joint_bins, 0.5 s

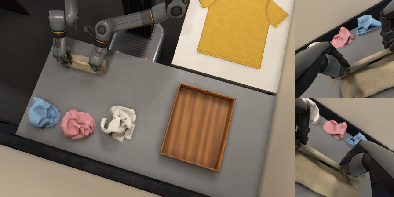R joints -14 17 -23 103 -1 -34 26, 495 -183 66, 19 17 -97, 98 6 21, 0, tips 16 39 124, 24 51 125, 6 50 124, -13 48 121. L joints 16 19 -69 86 -31 -60 99, 486 -45 66, 23 -17 -96, -97 -11 -22, 0, tips 16 -38 125, 24 -51 125, 6 -51 124, -13 -48 121. Torso joints 820. Base. Camera 783 347 1165, -19 -6 -98, -30 95 0

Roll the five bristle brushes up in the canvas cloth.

112 128 128 135 122 143 126 0 128 128 128 128 128 128 128 128 128 128 128 128 119 130 123 133 109 125 137 1 128 128 128 128 128 128 128 128 128 128 128 128 128 128 128 128
